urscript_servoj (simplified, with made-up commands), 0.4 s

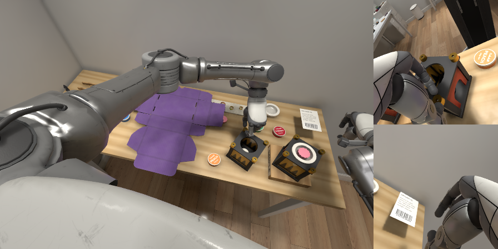R joints 12 43 -22 121 9 -67 42, 625 -337 992, 30 -5 -95, 95 0 31, 14, tips 16 29 122, 18 72 124, 7 47 80, -11 43 71. L joints 67 18 -68 73 105 -86 -90, 565 -41 910, 1 1 -100, 89 46 1, 8, tips 17 -34 122, 19 -67 123, 7 -49 68, -11 -46 61. Torso joints 825. Base. Head 24 56. Camera 122 25 1511, 51 23 -83, 40 -92 0
right: servoj([0.2045, 0.7511, -0.3809, 2.1093, 0.1531, -1.1761, 0.7376])
right: rq_move(221)
right: set_thumb([0.016, 0.029, 0.122])
right: set_index([0.018, 0.072, 0.124])
right: set_middle([0.007, 0.047, 0.080])
right: set_ring([-0.011, 0.043, 0.071])
left: servoj([1.1766, 0.3182, -1.1905, 1.2679, 1.8365, -1.5001, -1.5770])
left: rq_move(236)
left: set_thumb([0.017, -0.034, 0.122])
left: set_index([0.019, -0.067, 0.123])
left: set_middle([0.007, -0.049, 0.068])
left: set_ring([-0.011, -0.046, 0.061])
set_torso([0.825])
set_base([0.000, 0.000, 0.0000])
set_head([0.4148, 0.9774])

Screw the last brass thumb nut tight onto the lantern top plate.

right: servoj([0.2035, 0.7519, -0.3799, 2.1082, 0.1540, -1.1742, 0.7372])
right: set_thumb([0.016, 0.030, 0.123])
left: servoj([1.0461, 0.5342, -1.2020, 1.6565, 1.5425, -1.0097, -0.6974])
left: rq_move(224)
left: set_thumb([0.017, -0.031, 0.122])
left: set_index([0.018, -0.070, 0.123])
left: set_middle([0.007, -0.048, 0.076])
left: set_ring([-0.011, -0.043, 0.069])
set_base([0.000, 0.000, -0.0006])
set_head([0.4128, 0.9774])
